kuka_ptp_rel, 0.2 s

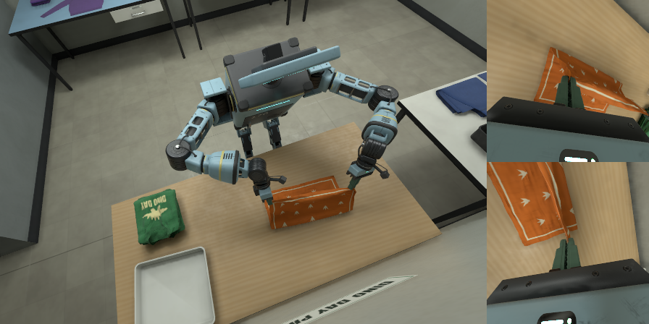R joints 130 43 -102 111 -100 68 -11, 547 -162 171, 36 13 -92, 93 -16 34, 2. L joints 113 48 -82 96 -95 71 57, 601 211 167, 31 -28 -91, 9 -94 32, 3. Torso joints 394. Base. Camera 848 -309 1131, -48 9 -87, 31 95 -7

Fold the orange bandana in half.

R: PTP_REL {A1 -1.34, A2 1.28, A3 -1.09, A4 5.43, A5 -4.32, A6 -0.64, A7 5.06}
R: GRIP(0.0)
L: PTP_REL {A1 -0.92, A2 3.67, A3 -2.01, A4 6.15, A5 -1.50, A6 -3.04, A7 -1.02}
L: GRIP(5.1)
